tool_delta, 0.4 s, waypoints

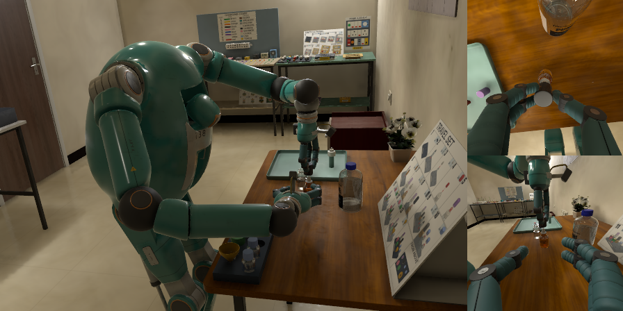R 142 477 1006, 32 15 93, 94 0 -33, 51, tips 0 -35 145, 12 34 147, -12 33 147. L 191 473 1168, 0 100 4, -48 4 -88, 18, tips 0 18 145, 12 -17 146, -12 -18 146. Base. Camera 587, -3 34 94, 100 8 0

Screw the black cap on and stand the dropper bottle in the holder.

R500500500500500500501t500501500i500500500m500500500 L502500515501500500486t500474487i500520492m500521491 B500500500
